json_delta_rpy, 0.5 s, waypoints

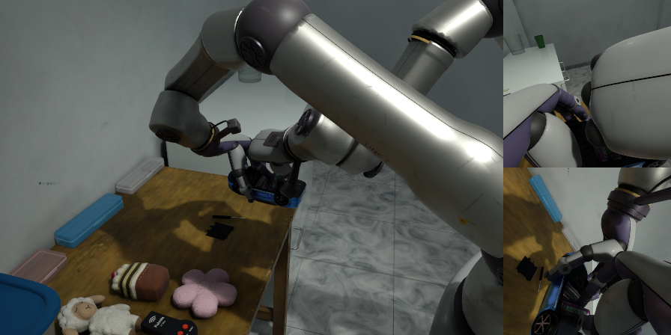R 494 184 197, 32 -49 -81, 93 33 17, 0, tips 15 39 136, 23 63 138, 6 32 79, -11 28 70. L 529 205 167, -35 -31 -89, -60 80 -4, 66, tips 15 -3 137, 26 -85 138, 6 -87 137, -15 -85 134. Camera -81 667 612, 71 -52 -47, -59 -81 0

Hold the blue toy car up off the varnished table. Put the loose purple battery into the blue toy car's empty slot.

{"right": {"position": {"x": -0.2, "y": 0.2, "z": -0.5}, "grip": 0.02, "thumb": {"thumb_x": 0.9, "thumb_y": -7.5, "thumb_z": 0.3}, "index": {"index_x": 0.1, "index_y": 6.9, "index_z": 0.0}, "middle": {"middle_x": 0.0, "middle_y": 0.0, "middle_z": 5.3}, "ring": {"ring_x": 0.0, "ring_y": 0.5, "ring_z": 6.0}}, "left": {"position": {"x": 0.7, "y": -0.6, "z": 1.0}, "rotation": {"roll": 0.3, "pitch": 0.4, "yaw": 0.0}, "grip": 0.49, "thumb": {"thumb_x": 3.6, "thumb_y": -30.1, "thumb_z": -1.9}, "index": {"index_x": -1.0, "index_y": 17.7, "index_z": -3.3}, "middle": {"middle_x": 0.0, "middle_y": 7.8, "middle_z": -1.4}, "ring": {"ring_x": -0.1, "ring_y": 3.8, "ring_z": -0.6}}}
